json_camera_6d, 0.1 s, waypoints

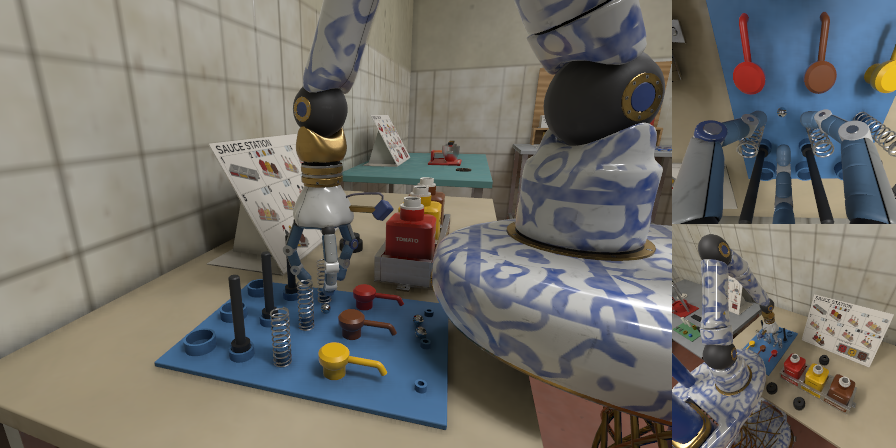R -18 84 567, 1 96 29, -74 20 -64, 45, tips 0 -31 147, 26 15 146, -27 15 146. Base. Camera 314, -2 -96 -29
{"arm": {"position": [-0.018, 0.084, 0.567], "rotation": [0.676, 0.202, -0.709, -0.737, 0.203, -0.645], "gripper": 0.045, "thumb": [0.000, -0.031, 0.147], "index": [0.026, 0.015, 0.146], "middle": [-0.027, 0.015, 0.146]}, "base": [0.000, 0.000, 0.000]}

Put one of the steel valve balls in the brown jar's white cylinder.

{"arm": {"position": [-0.017, 0.087, 0.568], "rotation": [0.675, 0.202, -0.709, -0.737, 0.202, -0.645], "gripper": 0.038, "thumb": [0.000, -0.024, 0.147], "index": [0.022, 0.013, 0.147], "middle": [-0.023, 0.013, 0.147]}, "base": [0.000, 0.000, 0.000]}
